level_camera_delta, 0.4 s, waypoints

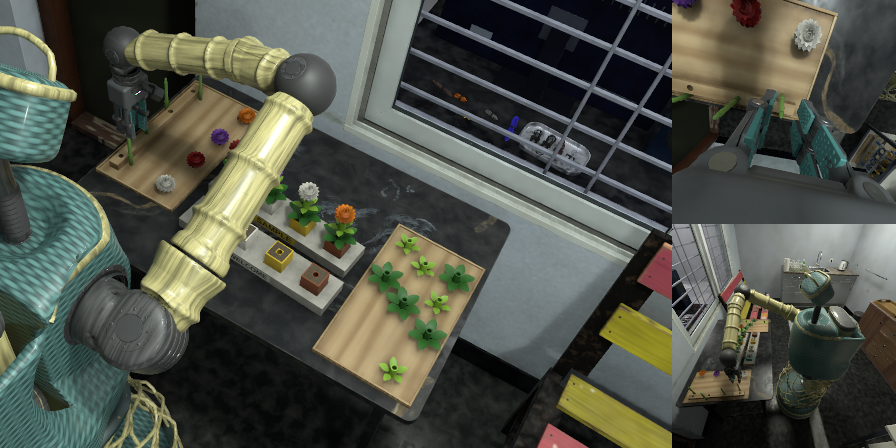R -306 1268 1265, 0 100 0, -53 0 -85, 30. Base. Camera 1428, 12 77 62, 99 -15 0

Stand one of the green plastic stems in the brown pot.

R500551500500500500500 B500500500
